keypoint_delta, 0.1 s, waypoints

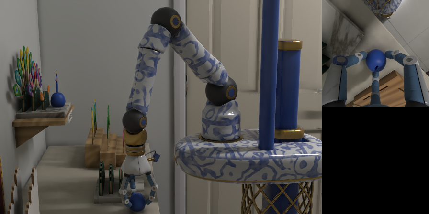R -81 580 1388, 1 100 -1, 30 -1 -95, 50, tips 0 -31 147, 29 17 147, -30 17 147. Base. Camera 1394, 0 20 98, 100 1 0

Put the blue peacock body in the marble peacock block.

R500500500505500484495500516t500503499i498499499m503498500 B500500500
